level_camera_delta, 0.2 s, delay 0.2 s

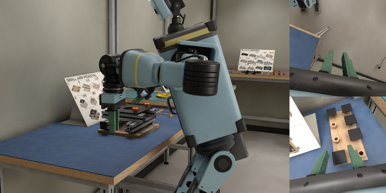R -55 456 2371, -62 69 38, 52 0 86, 48. L -98 313 1165, 0 100 0, -24 0 -97, 22. Base. Camera 525, 0 17 98, 100 -1 0

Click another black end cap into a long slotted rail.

R500514497500499500500 L500500500 B500500500
